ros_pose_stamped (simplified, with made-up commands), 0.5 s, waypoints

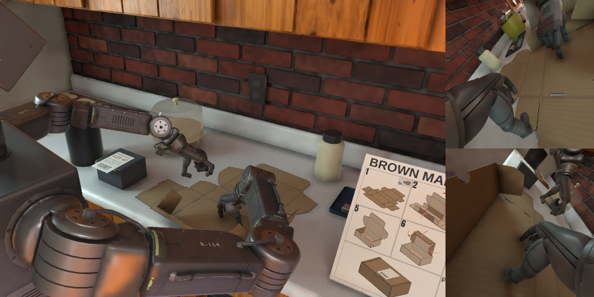R 560 -38 914, 1 1 -100, 22 98 1, 44, tips 12 1 103, 13 78 105, 5 36 63, -8 34 56, -18 33 50. L 627 149 948, 4 -11 -99, -64 76 -11, 27, tips 13 -12 90, 13 -67 91, 5 -37 62, -8 -34 55, -18 -33 50. Base. Camera -91 -614 1589, 65 60 -46, 68 -74 0
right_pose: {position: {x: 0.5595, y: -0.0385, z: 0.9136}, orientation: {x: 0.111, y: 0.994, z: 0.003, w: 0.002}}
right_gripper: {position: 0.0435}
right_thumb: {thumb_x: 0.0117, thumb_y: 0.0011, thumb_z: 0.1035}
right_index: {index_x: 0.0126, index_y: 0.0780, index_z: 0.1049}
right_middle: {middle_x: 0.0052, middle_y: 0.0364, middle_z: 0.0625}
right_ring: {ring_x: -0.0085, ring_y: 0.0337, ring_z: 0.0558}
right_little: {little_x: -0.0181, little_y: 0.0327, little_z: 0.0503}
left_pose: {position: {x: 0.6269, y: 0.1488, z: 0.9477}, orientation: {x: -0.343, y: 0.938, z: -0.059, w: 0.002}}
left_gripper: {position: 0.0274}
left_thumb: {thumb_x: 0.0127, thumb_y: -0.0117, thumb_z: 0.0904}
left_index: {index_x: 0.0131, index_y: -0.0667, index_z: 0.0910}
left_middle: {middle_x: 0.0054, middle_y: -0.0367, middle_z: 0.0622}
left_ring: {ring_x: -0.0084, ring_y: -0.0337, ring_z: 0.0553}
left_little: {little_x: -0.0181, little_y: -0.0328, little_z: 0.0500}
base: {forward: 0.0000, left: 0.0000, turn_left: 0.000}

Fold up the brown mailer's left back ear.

right_pose: {position: {x: 0.5595, y: -0.0399, z: 0.8994}, orientation: {x: 0.112, y: 0.994, z: 0.000, w: 0.000}}
right_gripper: {position: 0.0284}
right_thumb: {thumb_x: 0.0119, thumb_y: 0.0094, thumb_z: 0.1038}
right_index: {index_x: 0.0126, index_y: 0.0736, index_z: 0.1055}
right_middle: {middle_x: 0.0052, middle_y: 0.0364, middle_z: 0.0627}
right_ring: {ring_x: -0.0086, ring_y: 0.0343, ring_z: 0.0551}
right_little: {little_x: -0.0179, little_y: 0.0327, little_z: 0.0504}
left_pose: {position: {x: 0.6535, y: 0.1734, z: 0.9110}, orientation: {x: -0.263, y: 0.964, z: -0.034, w: 0.008}}
left_gripper: {position: 0.0293}
left_thumb: {thumb_x: 0.0125, thumb_y: -0.0107, thumb_z: 0.0900}
left_index: {index_x: 0.0129, index_y: -0.0676, index_z: 0.0911}
left_middle: {middle_x: 0.0055, middle_y: -0.0367, middle_z: 0.0624}
left_ring: {ring_x: -0.0085, ring_y: -0.0338, ring_z: 0.0547}
left_little: {little_x: -0.0180, little_y: -0.0329, little_z: 0.0502}
